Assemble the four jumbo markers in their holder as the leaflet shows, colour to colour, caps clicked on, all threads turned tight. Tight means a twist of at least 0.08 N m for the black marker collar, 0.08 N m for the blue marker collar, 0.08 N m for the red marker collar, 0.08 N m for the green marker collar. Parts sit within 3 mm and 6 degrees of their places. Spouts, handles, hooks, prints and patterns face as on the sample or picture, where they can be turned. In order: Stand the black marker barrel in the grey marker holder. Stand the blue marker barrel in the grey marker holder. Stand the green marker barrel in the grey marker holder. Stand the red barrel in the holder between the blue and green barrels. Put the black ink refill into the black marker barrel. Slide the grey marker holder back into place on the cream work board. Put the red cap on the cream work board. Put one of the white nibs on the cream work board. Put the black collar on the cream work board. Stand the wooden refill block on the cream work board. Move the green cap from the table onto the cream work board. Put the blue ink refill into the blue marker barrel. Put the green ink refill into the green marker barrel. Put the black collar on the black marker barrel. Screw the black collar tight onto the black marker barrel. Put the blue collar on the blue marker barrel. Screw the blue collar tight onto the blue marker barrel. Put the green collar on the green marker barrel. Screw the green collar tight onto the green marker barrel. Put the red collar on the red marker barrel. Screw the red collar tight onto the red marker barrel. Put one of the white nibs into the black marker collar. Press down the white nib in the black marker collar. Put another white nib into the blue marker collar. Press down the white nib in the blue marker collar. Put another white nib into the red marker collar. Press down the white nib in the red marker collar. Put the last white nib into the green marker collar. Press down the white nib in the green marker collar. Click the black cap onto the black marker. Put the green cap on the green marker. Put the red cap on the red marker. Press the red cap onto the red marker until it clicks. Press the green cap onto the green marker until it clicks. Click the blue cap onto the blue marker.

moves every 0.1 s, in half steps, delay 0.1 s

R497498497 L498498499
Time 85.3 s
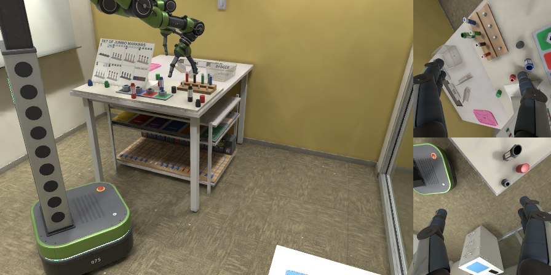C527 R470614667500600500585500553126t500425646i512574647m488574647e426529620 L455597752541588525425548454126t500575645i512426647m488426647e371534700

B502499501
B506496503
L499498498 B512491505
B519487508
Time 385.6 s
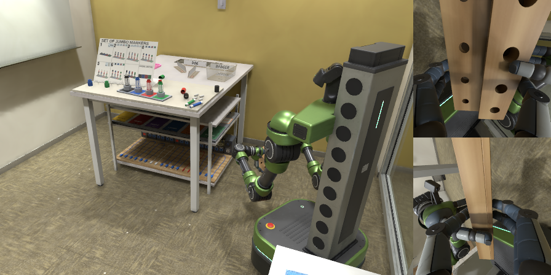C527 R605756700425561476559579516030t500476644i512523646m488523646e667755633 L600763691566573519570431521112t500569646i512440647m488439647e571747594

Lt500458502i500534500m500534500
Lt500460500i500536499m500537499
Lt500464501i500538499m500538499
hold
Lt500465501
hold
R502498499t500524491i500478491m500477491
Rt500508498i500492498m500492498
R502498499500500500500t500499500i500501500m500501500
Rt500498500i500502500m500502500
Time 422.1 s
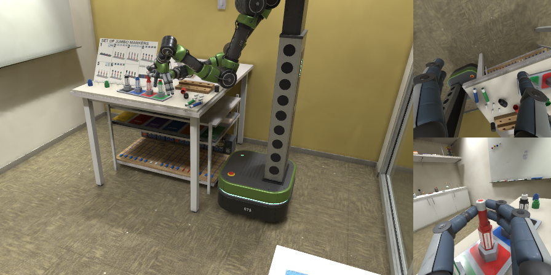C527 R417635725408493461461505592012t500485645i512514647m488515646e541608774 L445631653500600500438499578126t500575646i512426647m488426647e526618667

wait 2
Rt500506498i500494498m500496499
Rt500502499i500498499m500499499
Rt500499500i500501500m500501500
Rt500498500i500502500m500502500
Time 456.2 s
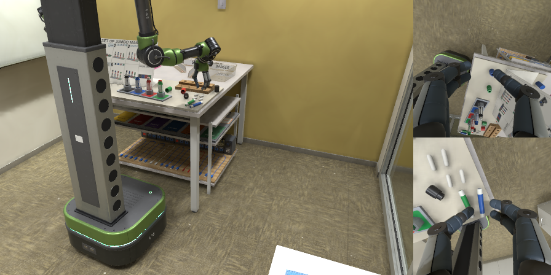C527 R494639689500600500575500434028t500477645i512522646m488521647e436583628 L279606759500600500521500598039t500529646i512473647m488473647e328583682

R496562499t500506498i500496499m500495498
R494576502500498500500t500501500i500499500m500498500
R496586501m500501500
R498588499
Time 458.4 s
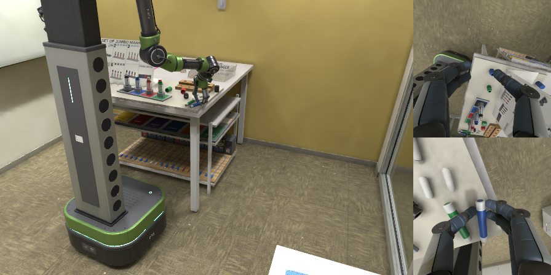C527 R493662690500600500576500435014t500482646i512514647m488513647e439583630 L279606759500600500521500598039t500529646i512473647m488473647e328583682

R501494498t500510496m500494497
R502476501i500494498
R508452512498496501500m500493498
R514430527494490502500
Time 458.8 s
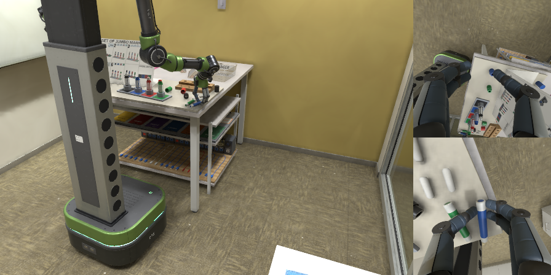C527 R494661690500600500576500435012t500484645i512514646m488513646e439583630 L279606759500600500521500598039t500529646i512473647m488473647e328583682

R510416545496484501500
R497408559504478499500
R478418562515474496500
R456440558528474495500
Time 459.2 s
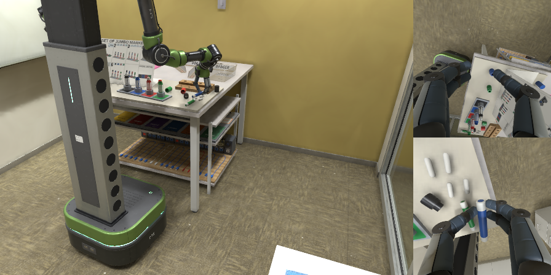C527 R495647697500600500582500442012t500484645i512514647m488513647e442582633 L279606759500600500521500598039t500529646i512473647m488473647e328583682

R441466549537478492500
R432484546543484490500
R429492544546488487500
R428494547546492485500
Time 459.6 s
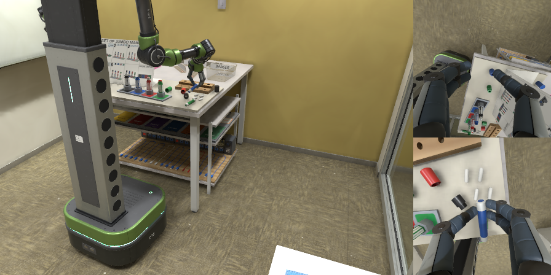C527 R486641707504598520588505453012t500484645i512514647m488513647e437583630 L279606759500600500521500598039t500529646i512473647m488473647e328583682

R428494547545494483500
R428490547545496481500
R430488546544500480500
R431484544544502478500
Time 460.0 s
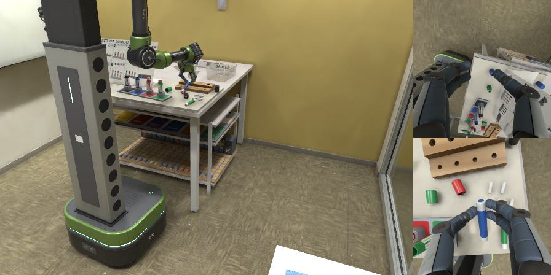C527 R474640716513589543591507458012t500484645i512514647m488513647e428583621 L279606759500600500521500598039t500529646i512473647m488473647e328583682

R433482541544504478500
R432478539543506476500
R433476537543508474500
R433472535540510472500
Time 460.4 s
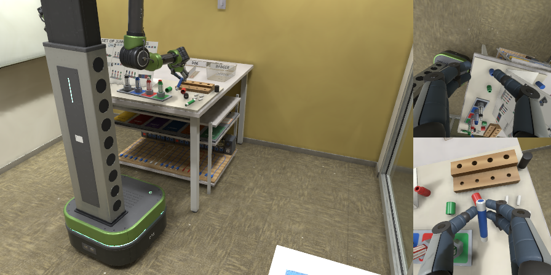C527 R463637724526574562590505457012t500484645i512514647m488513647e422582610 L279606759500600500521500598039t500529646i512473647m488473647e328583682

R430470532540510472500
R426466531540510472500t500507498i500493497m500492496
R417462529540508472500
R407458525541508474500
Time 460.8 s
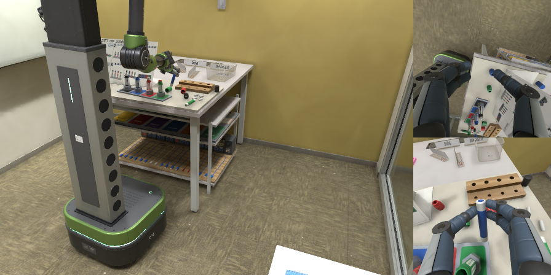C527 R452631730540553574588500453012t500484645i512513646m488513647e424580600 L279606759500600500521500598039t500529646i512473647m488473647e328583682

R411460522538506479500
R423466515529504486500
R440474508523504492500
R450478506517502493500
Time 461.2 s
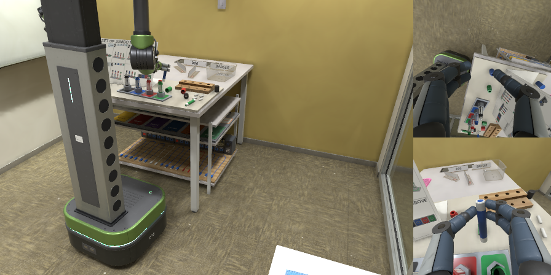C527 R438625735548533581586499449012t500483645i512513646m488512646e433579598 L279606759500600500521500598039t500529646i512473647m488473647e328583682

R452478505517500495500
R445478505519500495500
R419472501524498496500t500509497i500494498m500494498
R394468498529498494500
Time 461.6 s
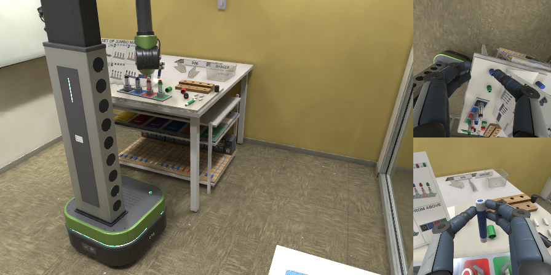C527 R430622736550523583586501448012t500483645i512513646m488512646e437580601 L279606759500600500521500598039t500529646i512473647m488473647e328583682

R374466493531498493500
R367472485529500494500
R370484480523500492500
R383496476516502489500
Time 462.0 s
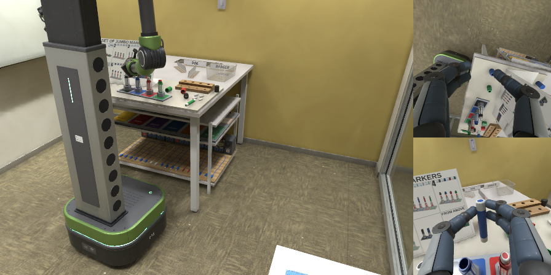C527 R410616735550507586586506450012t500484645i512513646m488513646e441582609 L279606759500600500521500598039t500529646i512473647m488473647e328583682

R416512480506504486500
R450520485500506485500
R479518491
hold
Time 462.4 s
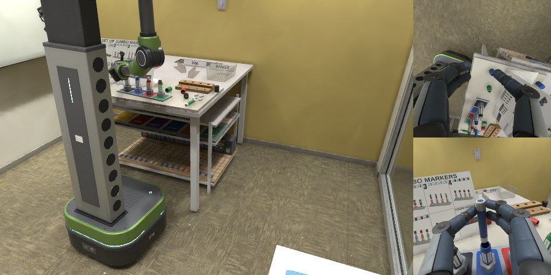C527 R396618733552500585585502448012t500484645i512513646m488513646e437583619 L279606759500600500521500598039t500529646i512473647m488473647e328583682

hold
hold
R501500498
R501504498498500499500
R502510499
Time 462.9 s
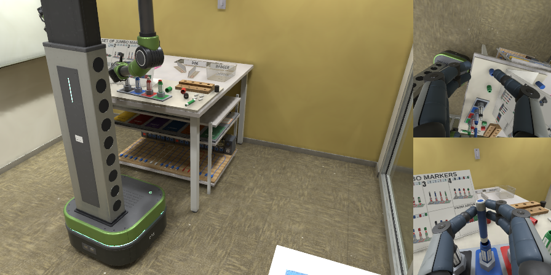C527 R396619733553500585585500447012t500484645i512513646m488513646e437583620 L279606759500600500521500598039t500529646i512473647m488473647e328583682

R502516499
R500520500499500498500
R499532498
R501544498
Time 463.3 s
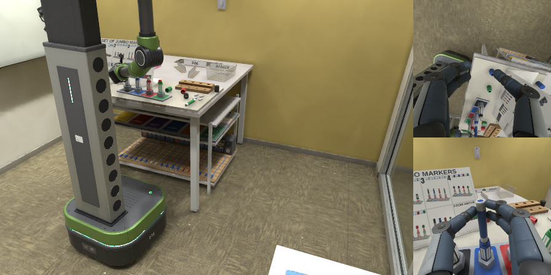C527 R396622733553500585585499447012t500484645i512513646m488513646e436583621 L279606759500600500521500598039t500529646i512473647m488473647e328583682

R501562498
R501572498
R501562498
R501544498
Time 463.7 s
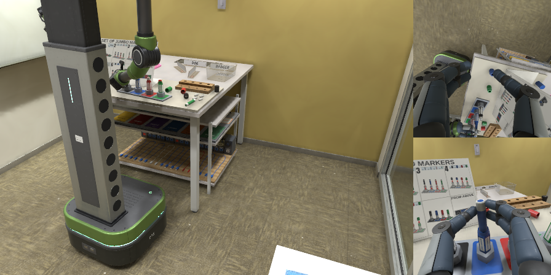C527 R396632733553500585585498447012t500484645i512513646m488513646e432583624 L279606759500600500521500598039t500529646i512473647m488473647e328583682

R501522498
hold
hold
hold
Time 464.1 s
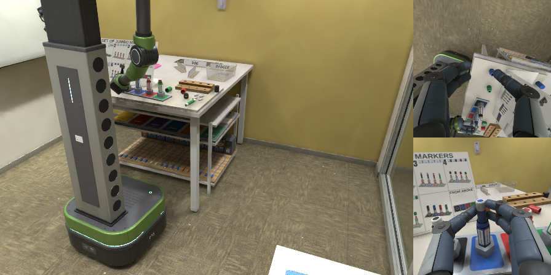C527 R396636733553500585585498447012t500484645i512513646m488513646e430583627 L279606759500600500521500598039t500529646i512473647m488473647e328583682

Rt500506498i500495498m500495498
Rt500502499i500498499m500498499
Rt500499500i500501500m500501500
Rt500498500i500502500m500502500
Rt500497500i500504500m500503500
Rt500496500i500504500m500504500
Rt500493500i500508500m500509500
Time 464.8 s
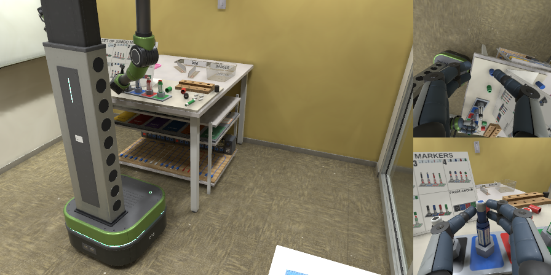C527 R396636733553500585585498447018t500481646i512516646m488515646e430583627 L279606759500600500521500598039t500529646i512473647m488473647e328583682

Rt500495500i500507500
hold
hold
hold
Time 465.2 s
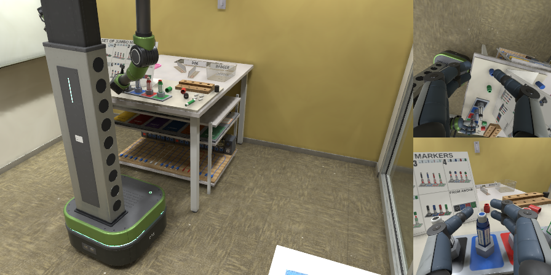C527 R396636733553500585585498447031t500475646i512523646m488523646e430583627 L279606759500600500521500598039t500529646i512473647m488473647e328583682

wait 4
R501490498
R501478498
R501460498
R501448498
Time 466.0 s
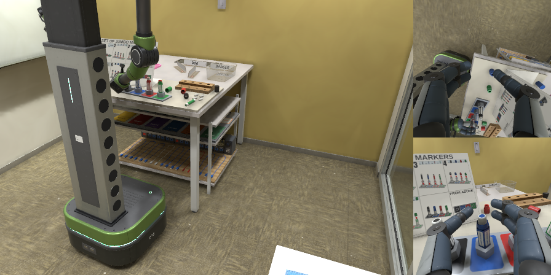C527 R396634733553500585585498447031t500475646i512523646m488524646e430583626 L279606759500600500521500598039t500529646i512473647m488473647e328583682

R501446498
R501452498
R499468498
hold
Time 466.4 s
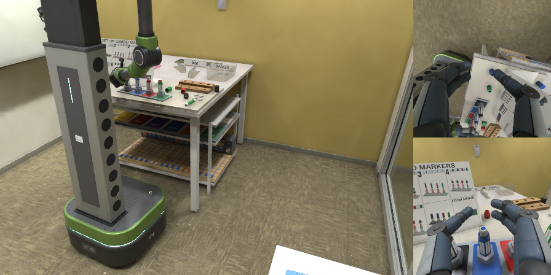C527 R396626733553500585585498447031t500475646i512523646m488524646e434583623 L279606759500600500521500598039t500529646i512473647m488473647e328583682

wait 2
R501498498
hold
R513498503499498502500t500502499i500499500m500499500
R532496512495496505500t500506498i500497499m500496499
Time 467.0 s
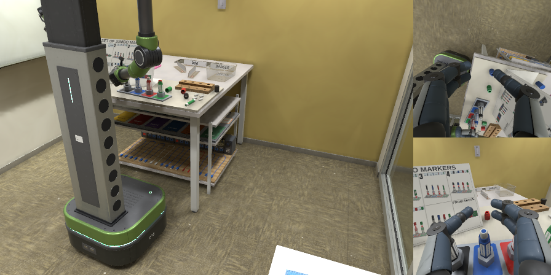C527 R396625733553500585585498447031t500475646i512523646m488524646e435583622 L279606759500600500521500598039t500529646i512473647m488473647e328583682

R560496523488492509500t500502500i500499500m500499500
R587500528481488515500t500504499i500497499m500497499
R599506527474484520500t500498501i500502501m500501501
R599514520467486522500i500500501m500500501
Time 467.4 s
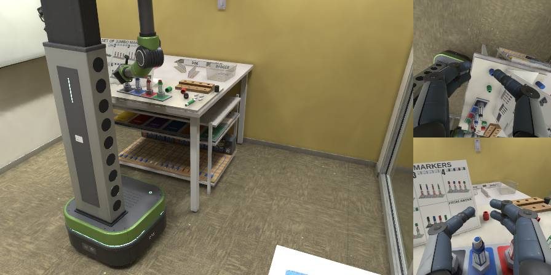C527 R403625736549507587587500451026t500479645i512522646m488522646e438583617 L279606759500600500521500598039t500529646i512473647m488473647e328583682

R590522511463488523500
R582526504459490524500
R580528497459494524500
R583528492456496522500
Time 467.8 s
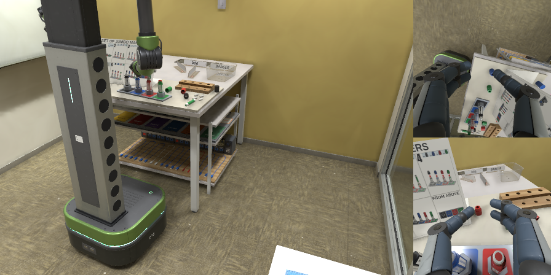C527 R419628739540530586590502457028t500477645i512522647m488522647e438581607 L279606759500600500521500598039t500529646i512473647m488473647e328583682

R588526482456498520500
R594522474456498520500
R601516462456498520500
R607512450456498520500
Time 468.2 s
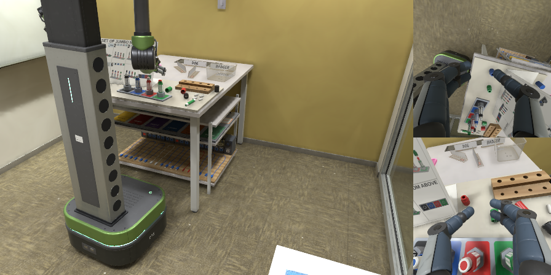C527 R432633737533555577591504458028t500477645i512522647m488522647e432581603 L279606759500600500521500598039t500529646i512473647m488473647e328583682

R610510439456498520500
R609512429456498520500
R609514420456498520500
R605518413454498521500
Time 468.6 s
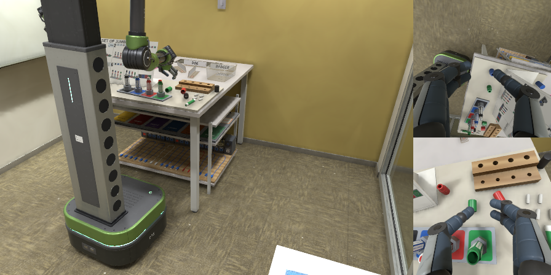C527 R449636727524575561591505459028t500477645i512522647m488522647e425581605 L279606759500600500521500598039t500529646i512473647m488473647e328583682

R600522410454500521500
R594528412453502519500
R587534418453504519500
R579540426453504517500
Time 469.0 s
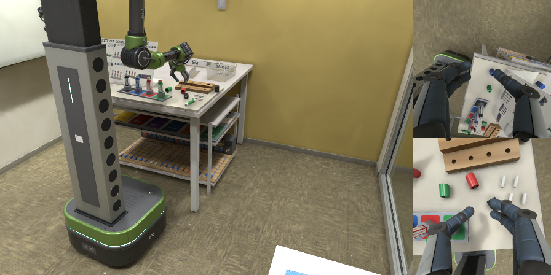C527 R466640713513590541590506458028t500477645i512522647m488522647e423582614 L279606759500600500521500598039t500529646i512473647m488473647e328583682

R572542439455504517500
R564544453454504515500
R554542469460504511500
R540538481467504507500
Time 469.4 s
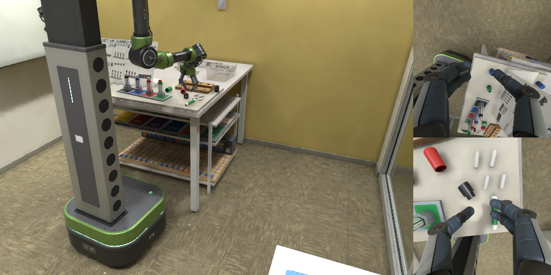C527 R478647701504599516589504454028t500477645i512522647m488522647e430583624 L279606759500600500521500598039t500529646i512473647m488473647e328583682

R526528489476504504500
hold
R505504496
hold
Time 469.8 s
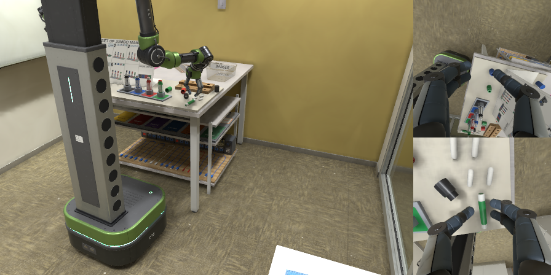C527 R483652698500600501588500452028t500477645i512522647m488522647e437583630 L279606759500600500521500598039t500529646i512473647m488473647e328583682

hold
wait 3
R500500500
R500502500
hold
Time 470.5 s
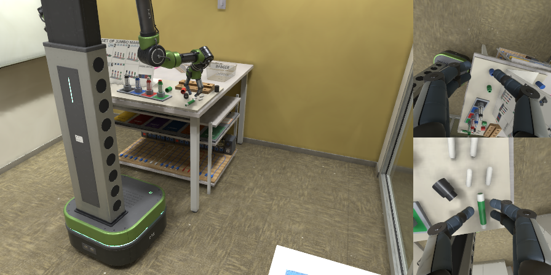C527 R483652698500600500588500452028t500477645i512522647m488522647e437583630 L279606759500600500521500598039t500529646i512473647m488473647e328583682

hold
hold
R498520499
R498540499
